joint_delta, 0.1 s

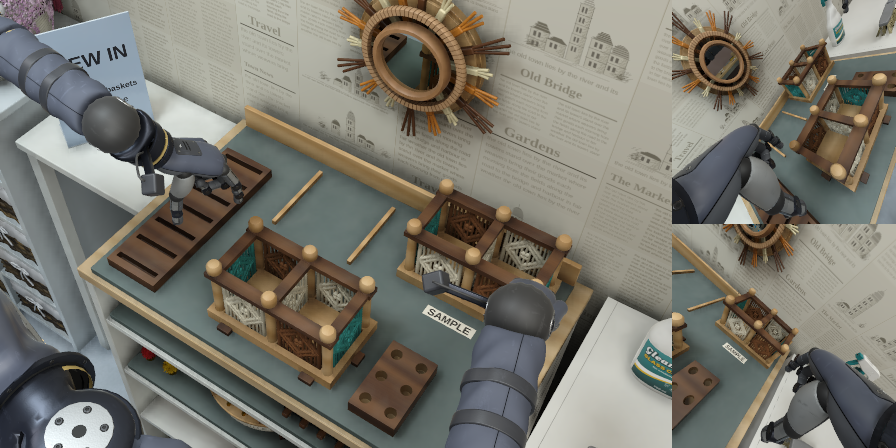R joints 87 74 -83 97 84 -58 9, 568 -396 1017, 0 0 -100, 97 26 0, 58, tips 15 -3 125, 14 96 126, 6 44 74, -10 41 66, -21 39 60. L joints 97 41 -94 129 59 -73 73, 455 67 1012, 0 0 -100, -93 36 0, 55, tips 15 1 125, 15 -95 126, 6 -44 74, -10 -40 66, -21 -39 60. Torso joints 691. Base. Camera -23 -618 1931, 48 43 -76, 68 -74 1

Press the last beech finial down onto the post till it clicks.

R498500499499499502500499t500500500i500500500m500500500r500500499l500500500 L515581514504538510442503t500503499i500498500m500500500r500500500l500500500 T501
